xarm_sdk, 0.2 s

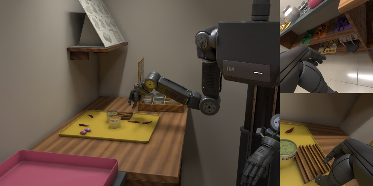R 200 -583 85, 22 -21 -95, -24 -96 15, 18, tips 13 18 105, 13 60 106, 6 37 62, -9 34 55, -18 33 50. L 267 150 3, 0 0 -100, -98 18 0, 81, tips 13 10 103, 18 -89 104, 3 -90 105, -11 -90 102, -24 -88 86. Base. Camera 1141 583 521, -63 -74 -24, -76 65 0
right.set_servo_cartesian([200.5, -583.5, 85.1, 171.0, -14.9, -12.0])
right.set_gripper_position(188)
right.move_thumb(12.8, 18.0, 104.7)
right.move_index(13.1, 60.3, 105.5)
right.move_middle(5.5, 36.5, 61.8)
right.move_ring(-8.7, 33.8, 55.4)
right.move_little(-18.2, 32.7, 50.0)
left.set_servo_cartesian([267.2, 149.6, 3.4, -179.9, 0.3, -100.1])
left.set_gripper_position(850)
left.move_thumb(12.6, 10.3, 103.3)
left.move_index(17.7, -89.0, 104.3)
left.move_middle(3.3, -89.5, 105.3)
left.move_ring(-10.6, -90.1, 102.1)
left.move_little(-23.7, -87.9, 85.7)
base.move(0.0, 0.0, 0.0)

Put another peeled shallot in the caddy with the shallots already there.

right.set_servo_cartesian([276.6, -581.7, 84.1, 173.6, -15.0, -15.1])
right.set_gripper_position(186)
right.move_thumb(12.9, 18.7, 104.7)
right.move_index(13.1, 59.4, 105.5)
right.move_ring(-8.9, 34.0, 54.9)
right.move_little(-18.0, 32.6, 50.2)
left.set_servo_cartesian([267.5, 149.7, 3.3, -179.9, 0.3, -100.1])
base.move(0.0, 0.1, 0.0)
